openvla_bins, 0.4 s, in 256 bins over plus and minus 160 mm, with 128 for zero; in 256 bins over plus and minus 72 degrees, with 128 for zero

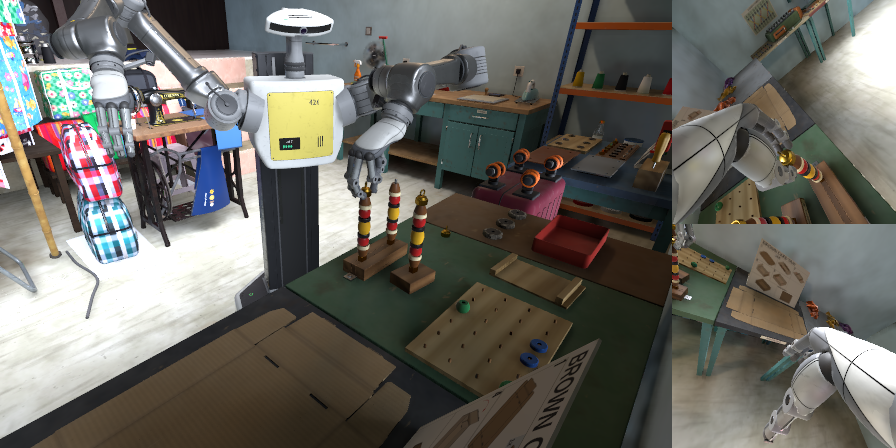R -448 -174 848, -1 89 45, 35 42 -84, 104, tips 9 -10 133, 25 112 135, 7 113 135, -11 113 131. L 64 -74 828, 0 89 45, 74 -31 61, 25, tips 15 -29 134, 26 -72 136, 6 -70 135, -11 -46 60. Base. Camera 1305, 1 -90 -44

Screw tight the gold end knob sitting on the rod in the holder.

128 128 128 128 128 128 255 128 128 128 128 128 128 128 128 128 128 128 128 128 128 129 129 62 96 68 128 128 128 128 127 128 128 127 128 128 130 134 128 128 128
